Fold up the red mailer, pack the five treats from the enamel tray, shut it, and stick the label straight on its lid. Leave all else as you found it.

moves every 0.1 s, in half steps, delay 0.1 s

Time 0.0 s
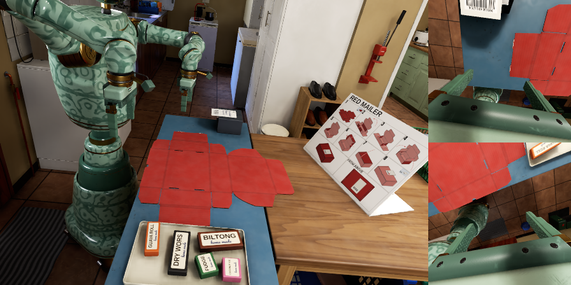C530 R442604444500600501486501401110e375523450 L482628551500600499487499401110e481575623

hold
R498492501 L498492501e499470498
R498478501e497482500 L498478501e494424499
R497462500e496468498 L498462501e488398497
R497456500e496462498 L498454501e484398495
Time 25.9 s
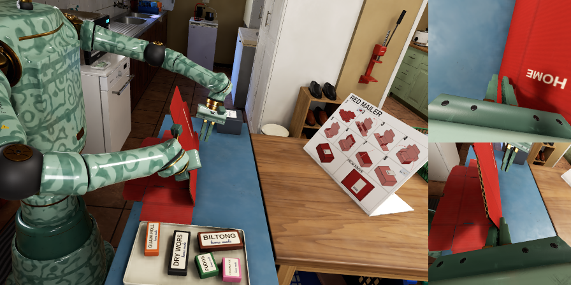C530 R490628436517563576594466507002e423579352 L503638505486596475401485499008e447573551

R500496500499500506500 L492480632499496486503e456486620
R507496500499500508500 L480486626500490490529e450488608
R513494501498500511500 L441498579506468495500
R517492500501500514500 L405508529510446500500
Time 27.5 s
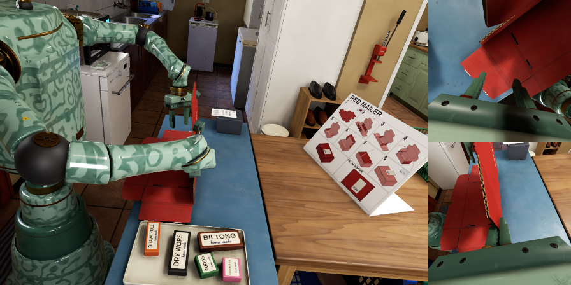C530 R498626436499566575599493507002e433578362 L477641518509599487444494417064e430567583

R523498498500502517500 L503518426504418505510
R520496500500502517500e525508538 L506516416504420505500e559492418
R518496502498502518500e524514544 L512518405504428505515
R520498500498502518500e524512547 L522520390506454505500
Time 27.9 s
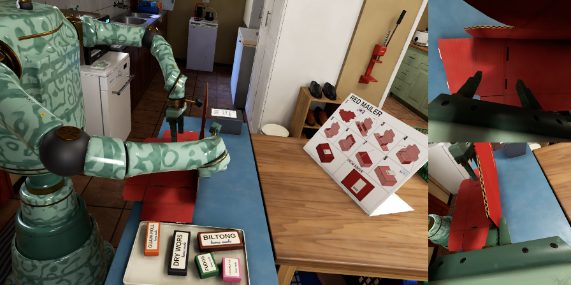C530 R502625436492566575600505507002e439579370 L479644502510599495493496400089e442566565

R523500501498504518500e525510551 L528522381509482506511
R521502502500504517500e527506554 L526526390508496504500
R518502502500502517500e527502564 L520532412505500504500
R516498501499502513500e525498561 L511532450
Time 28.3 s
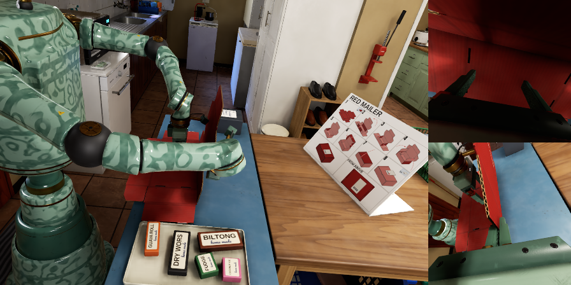C530 R507626436483564575598520505002e445580383 L485651478505600502501502400100e450571537

R510498503500502510538e518494549 L504530485
Re511496529 L500524500
R500496497 L500520503
R506484478500500500500 L500518503
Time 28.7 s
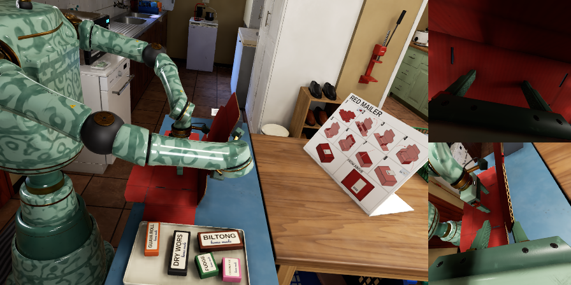C530 R508625436481563575597524504040e447579390 L485654476506600500501500400099e449574534

R510472463498500501494e502488503
R495476462498506504500e484512455 L498516504506500501500
R477484465497514507500e461530412
R469486463496516505500
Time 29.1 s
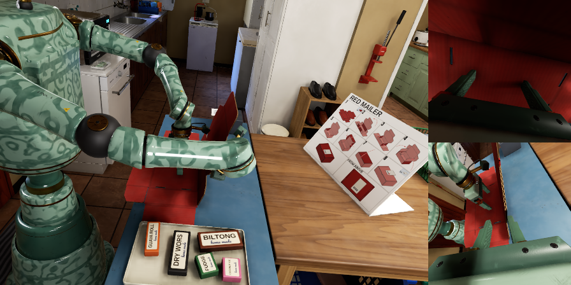C530 R506620428483564575596527499034e444581381 L485655476505600499501499400099e449575535

R456492470496520505491
R436506480496526508500
R418516483495532511490
R404522483495536514500
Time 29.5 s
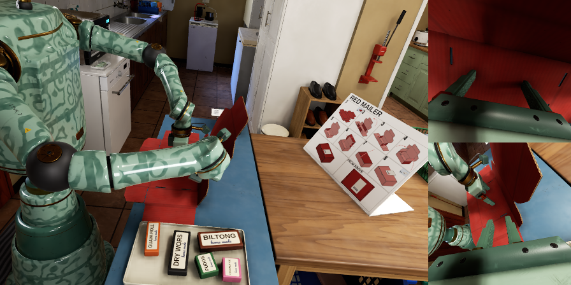C530 R493621423495567574593531478015e427586359 L485655476505600499501499400099e449575535

R392524484495540516494
R390530491495546516500
R394540500495548516500
R402550519500550517500
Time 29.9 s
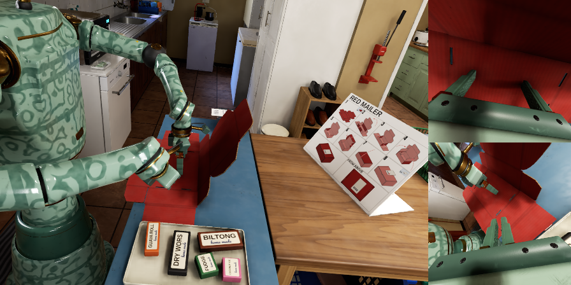C530 R470628421512571569575539447009e404582341 L485655476506600499501499400099e449575535

R411560537505552516491
R416562544503552515500
R420558543505548514500e464528499
R433548536505542511500e467542506
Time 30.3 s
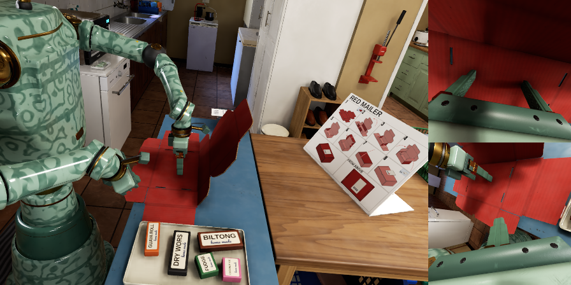C530 R451641430530572563544547424000e394584338 L485655476506600499501499400099e449575535

R448538528504534509500e471546511
R470524517502522506500e483534510
R490510507500510503500e494516505
Re500502500
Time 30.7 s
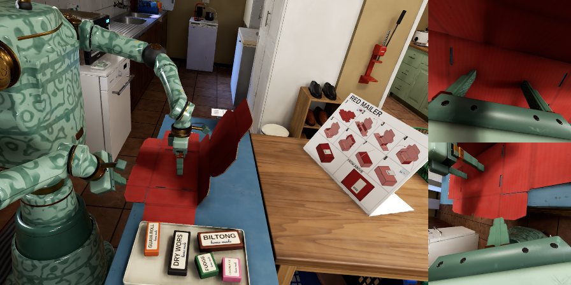C530 R443646434538572558528551418000e389591340 L485655476506600499501499400099e449575535

R502500499500500500500
hold
hold
R499508508
R492520520
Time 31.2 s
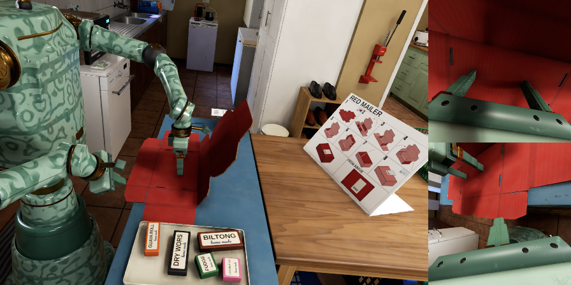C530 R443647434538572558528551418000e390592340 L485655476506600499501499400099e449575535

R484532536
R478546551
R488548551
R503540542
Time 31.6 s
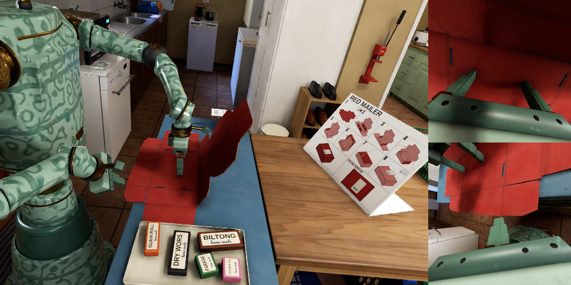C530 R440655444538572558528551419000e389605348 L485655476506600499501499400099e449575535

R511530529
R513522518
R513504508
R514482502
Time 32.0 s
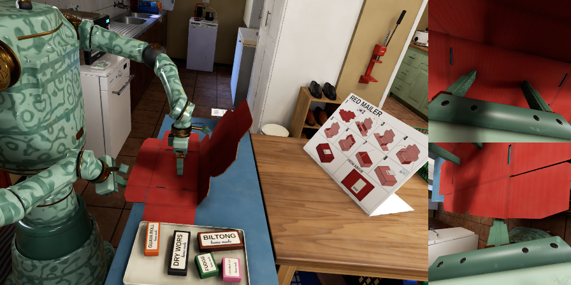C530 R442661449538572558528551418000e391610352 L485655476506600499501499400099e449575535

R519460499
R527442500
R543438501
R558444502
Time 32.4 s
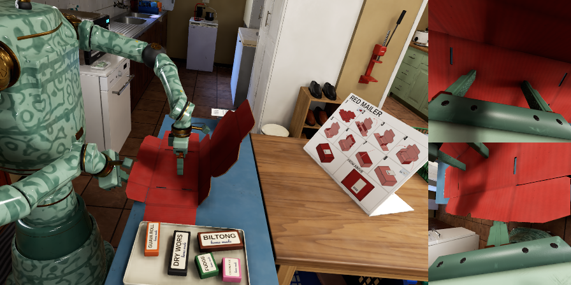C530 R445651449537573558528551418000e396607351 L485655476506600500502499400099e449575535

R568458505
R575474508500500500500
R575494508499500513500
R574506506500502527500
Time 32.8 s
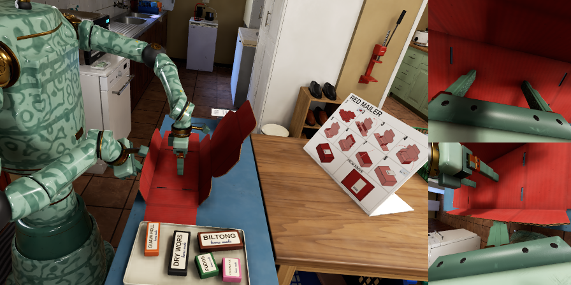C530 R458644450536573558527551418000e407605355 L485655476506600500502499400099e449575535

R561514503499502530500
R544516500500500524500
R527512500501500514500
R514506499499502506500
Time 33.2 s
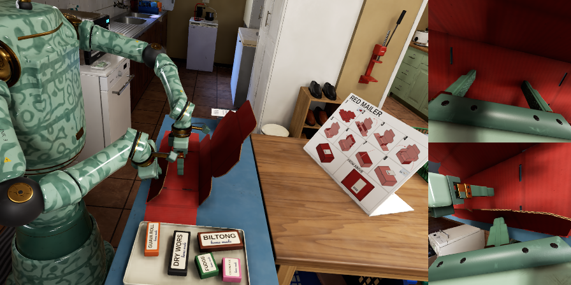C530 R469647451519579558516556418000e417603360 L485655476506600500502499400099e449575535

R504498499500502493500
R492488499500502483500
R469482498501502474500
R443482497501500467500
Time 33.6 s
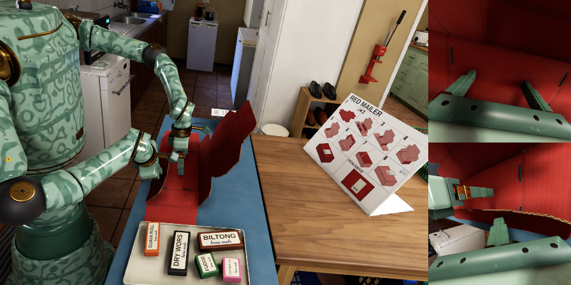C530 R467645451525578557519554418000e413603357 L485655476506600499502499400099e449574535

R432492485500500476500
R437506464498502497500
R458520452494506519500 L494502505
R484526447491508536500 L488480504506502501487
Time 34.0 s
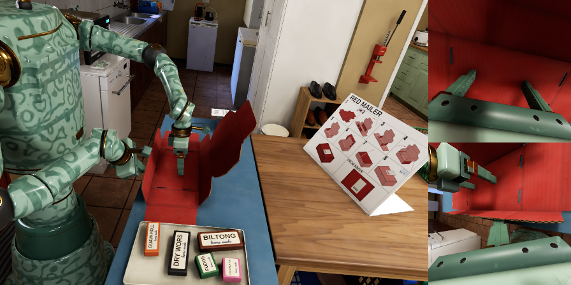C530 R453645446534576556523551417000e402601349 L485655476506600500502500400100e449574535

R500526446488510541500 L479452505505518496500
R504524440488510541500 L470426509503544493481
R507516441492506530500 L463426514502562489500
R511508447 L462436515501574487486
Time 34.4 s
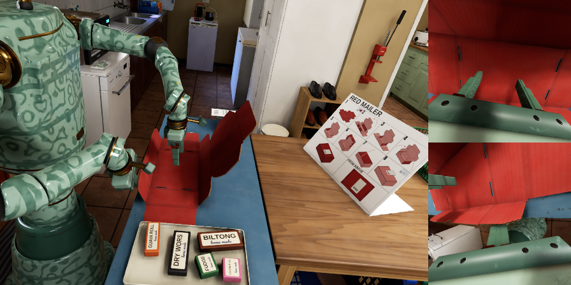C530 R453650433514587548503548412000e405595347 L480643477510599500480502402070e450565543

R509506464 L462448515503578488500
L459458515505578486493
R500500497 L453474517505578484500
L448492518509578481494
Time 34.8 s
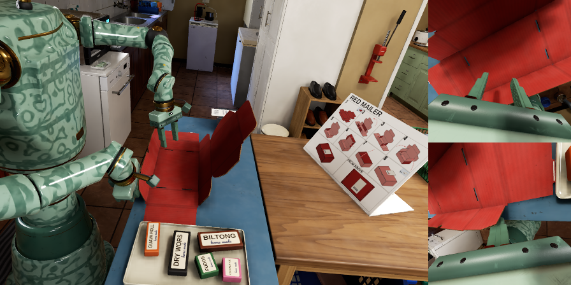C530 R455651427511587548502548412000e403593345 L471633480520598494430510430049e447562554

L446504517510576480500
L443512517510574480497
L449512515510564483500
L461510511508550487500
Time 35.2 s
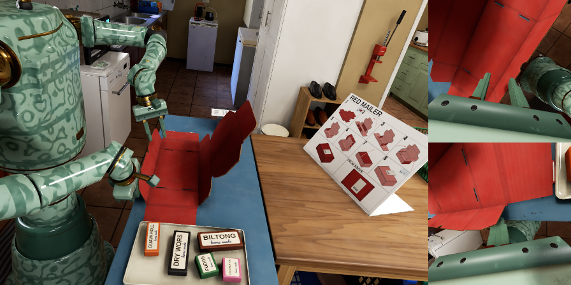C530 R455651427511587547502548412000e403593345 L459634484530594486406527480040e444565562

L475506506504530492500
hold
hold
L502502499500500500496
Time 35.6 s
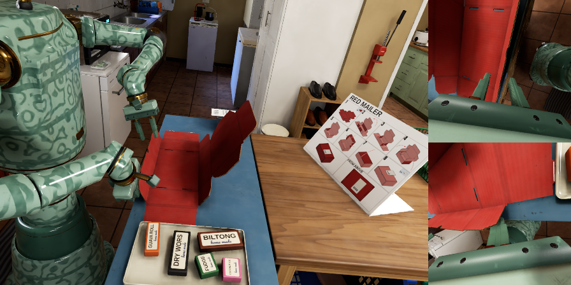C530 R455651427512587547502547412000e403593345 L455635485532593483405533499040e443566564

L503512498500500497500
L506524495501498494488
L509538491500498493500
L512544489499498491488
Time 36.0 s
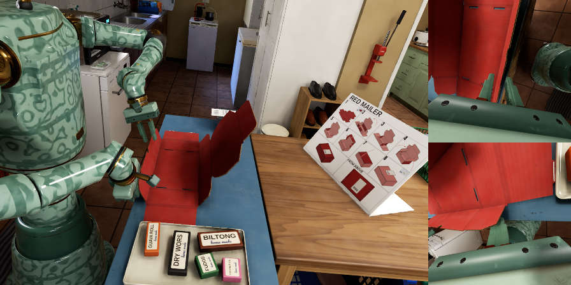C530 R455651427512587547502547412000e403593345 L456639484535592484406535498024e443570562

L510534493
L506520498500500497488
L504508499
hold
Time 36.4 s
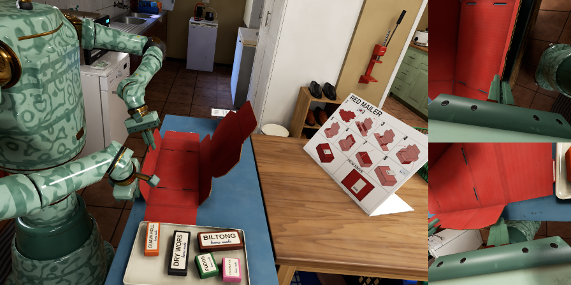C530 R455651427512587547502547412000e403593345 L458645483539591484408539498002e443574561

hold
L502506499500500503500
L504506499501500512500
L508508501499500523500
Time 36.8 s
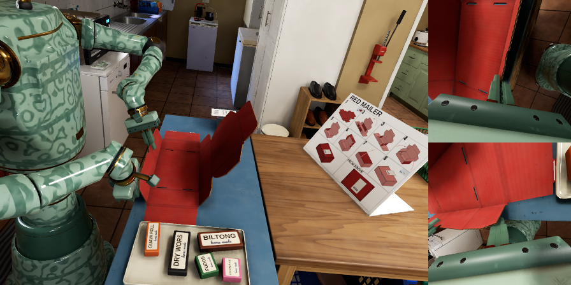C530 R455651427512587547502547412000e403593345 L458645483537591484407537498002e443573561

R507496500 L514510502500500534500
R513492501 L517512503499498543500
R516490501 L516512501499498540500
R518490502 L511514502501500529500
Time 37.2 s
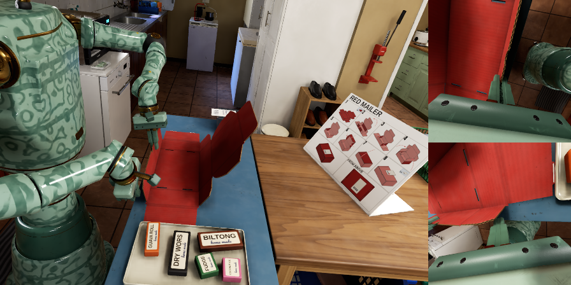C530 R456650427512587547502547412000e404592345 L461644483512598483401511498003e444570560

R527492500500498503500 L506514501501500514500
R538496502499496506500
R554500513499496506500
R565500525499496508500
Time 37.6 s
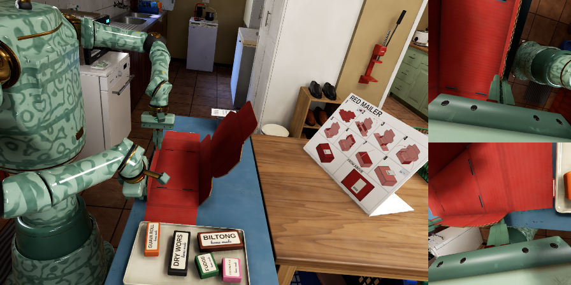C530 R463649428508588547502547412000e411594350 L462644483503598483400503498002e444570560

R560498543495496511500
R548498559494496509500
R526498570492496506500
R506498573487498502500
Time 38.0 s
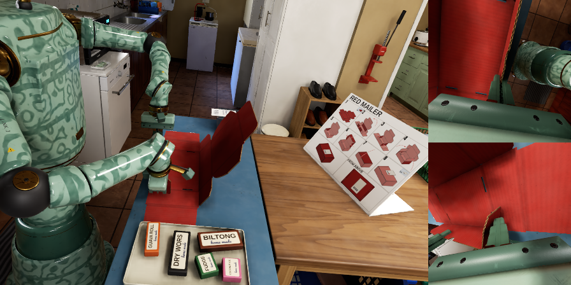C530 R474649438500590545502545410000e425597363 L462644483503598483400502498002e444569560

R482500570487500499500
R463500561490500500500
R456500542493500500500
R463500524494500499500
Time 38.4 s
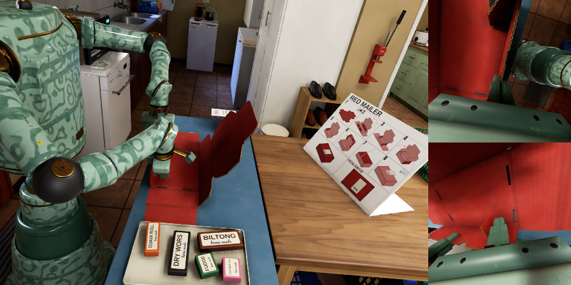C530 R468649453499593535502535407000e431597371 L462644483503598483400502498002e445569560

R480500510
R497500502
R519500492504500502500
R540500473508500501500
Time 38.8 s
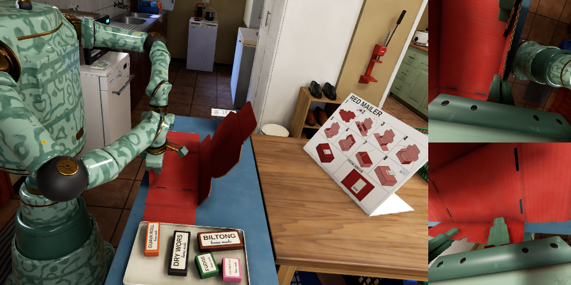C530 R466648454499594535502535406000e431597372 L462644483503598483400502498002e444569560

R546500437513500501500
R544500411516500498500
R550498409519502496500
R562498418523504494500
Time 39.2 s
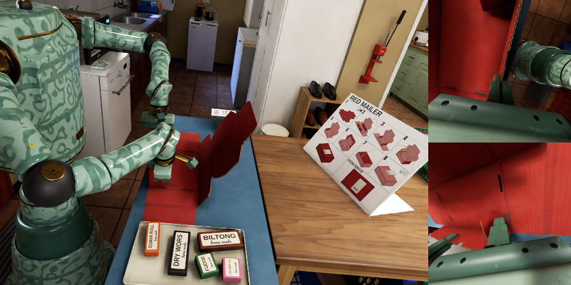C530 R476648439500590544502544410000e425596362 L462644483503598483400502498002e444570560

R582498429523506494500
R599496438523506494500
R606496448521504495500
R606500458518502494500
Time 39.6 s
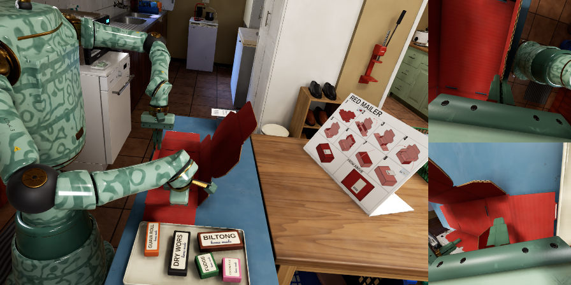C530 R495648424506580559501559419000e427596365 L462644483503598483400502498002e444570560

R597510487510502497500
R581520516502502499500
R545520534
R506516543
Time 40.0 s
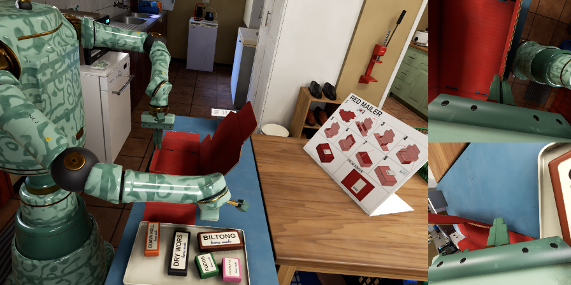C530 R514650423507575565502565424000e439594383 L462644483502598483400502498002e445569559

R482504530
R472490516499502498500
R454482508501504494500
R437480509499508488500
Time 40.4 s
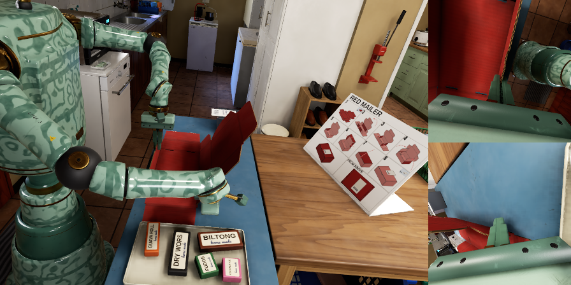C530 R509650428509576564502564423000e432598374 L462644483502598483400502498002e444569560

R431482518495510486500
R433484531490508490500
R448488548483506490500
R462492557479506491500
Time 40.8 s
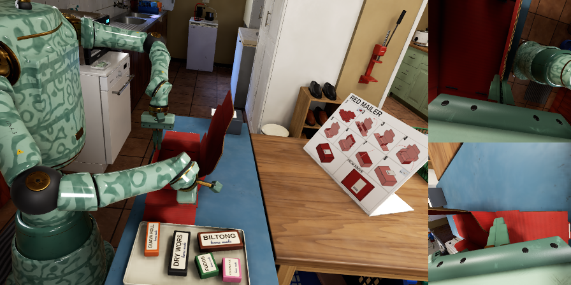C530 R495646433521579558502559419000e422598362 L462644483503598483400502498002e444570560

R479494542485504493500
R493498517
R500500503
hold
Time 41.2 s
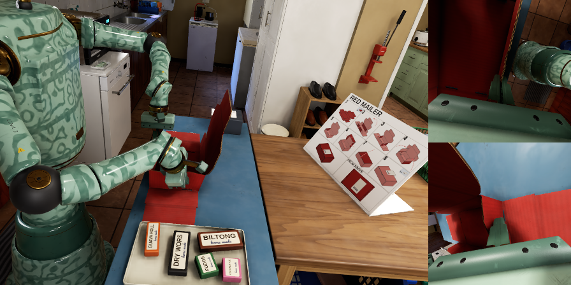C530 R491645440526583550502551414000e424598363 L462644483503598483400502498002e444570560

R501500502500500500500
R506500525489502495500
R514500554476504490500
R530504565471506487500
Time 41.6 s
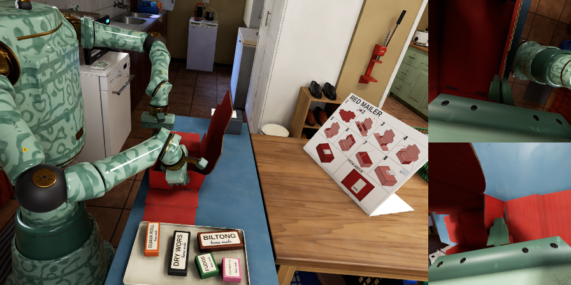C530 R492645446529586542502543410000e428598368 L462644483503598483400502498002e444570560

R545512559469506485500
R547514540473504487500
R539514523479502491500
R523510511486502495500
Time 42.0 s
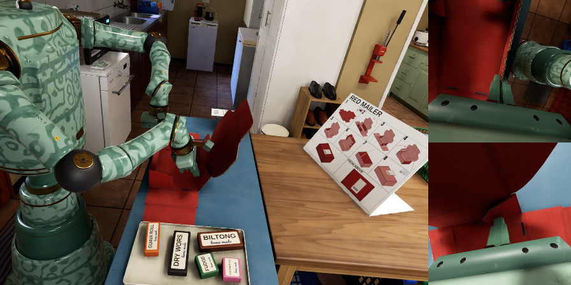C530 R501648455538589524502525403000e437599383 L462644483503598483400502498002e445569560

hold
R487494492508500501500
R468486479520498508500
R454486454529494513500
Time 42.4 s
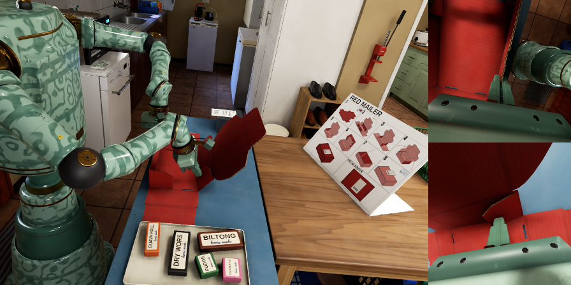C530 R497646452535588531502532405000e435599380 L462644483503598483400502498002e444569560

R451488429538492519500
R466480419537494517500
R483468419529492513510
R477456448508474501508
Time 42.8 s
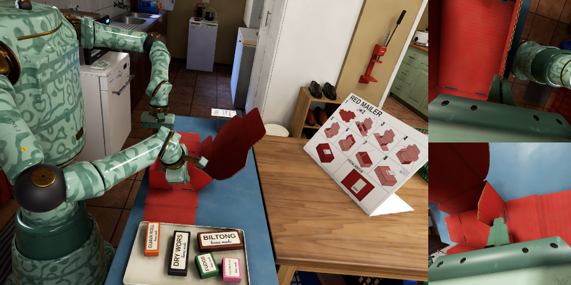C530 R490642437525582551503552415000e423596360 L462644483503598482400502498002e444570560

R459450485486454488514
R449458512473438480500
R449472522468430476516
R451480528466428477500
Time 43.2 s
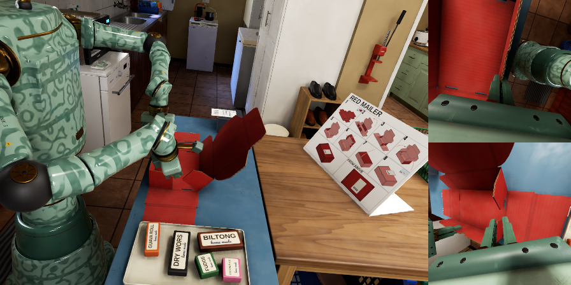C530 R480633437516588546545535418022e424590358 L462644483503598482400502498002e444570560

R452484532468428479509
R452492542472424481500
R452500552474422484508
R453504558475422486500
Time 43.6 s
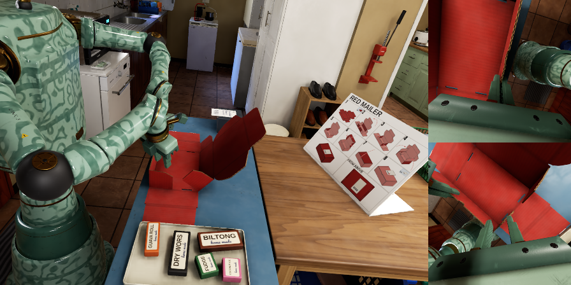C530 R469631446508594532587509452039e432588365 L462644483503598483400502498002e444570560

R456508559475424489500
R466514549478436494500
R480522537483452497497
R491526521492474499500
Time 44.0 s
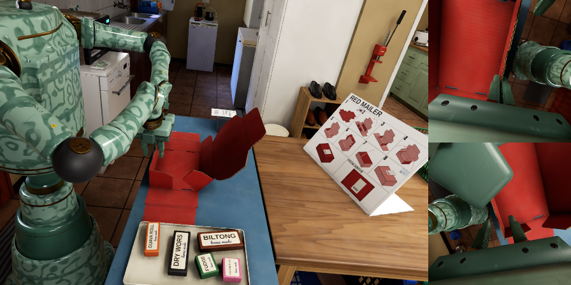C530 R462634457502598518600498499038e440588378 L462644483503598483400502498002e445570560

R498528511497492500486
R500538507
R501548509500500500488
R502542506
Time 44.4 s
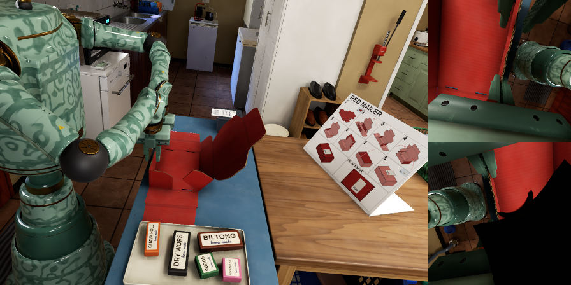C530 R461643460501599517600498503012e439593381 L462644483503598483400502498002e444570560

R502526503500502500488
R501512502
hold
hold
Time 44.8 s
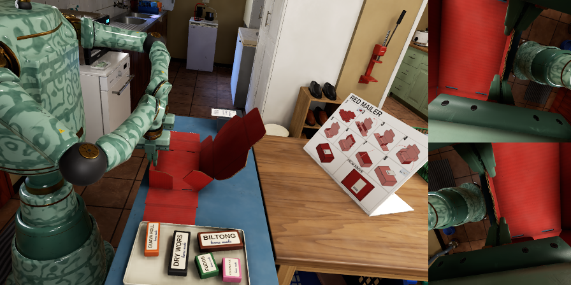C530 R461645460502599517600498501002e438595382 L462644483503598483400503498002e444570560

L498514501501498502521
R501510502 L498510501
R501512502 L500502500500500500520
R500516500 L501470504500500500500
R500518500 L500448510498496501496
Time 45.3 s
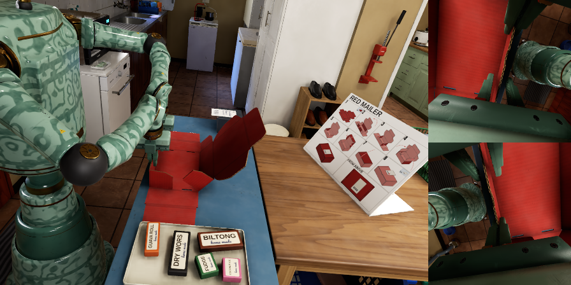C530 R461645460501599517600499501002e438595382 L462644483503598483400502498027e444568560

R500518500500498500500 L491442529494476505500
L479448550488448511491
L471466563483430515500
L469488567482420516494
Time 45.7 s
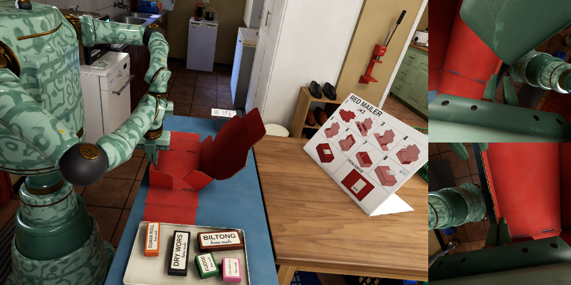C530 R461645460501599517600498501002e438595382 L458632491503597477404497471015e437562574

R501518502500498500500 L473504564481418518500
L479514560478418521500
L490526554478420524500
L498536548477422526492
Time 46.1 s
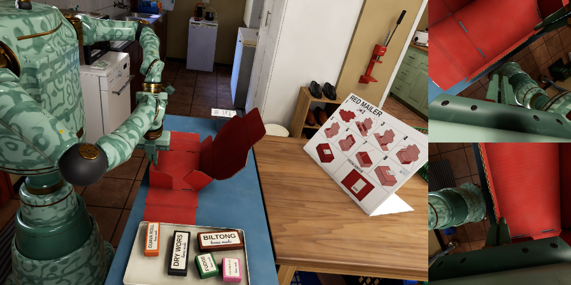C530 R461645460502598517600498502002e438595381 L453633505508593465441476423008e422565591

L506542545476424528500
L508546546477426526500
L509544533484448519500e468514518
L511540515493478507500
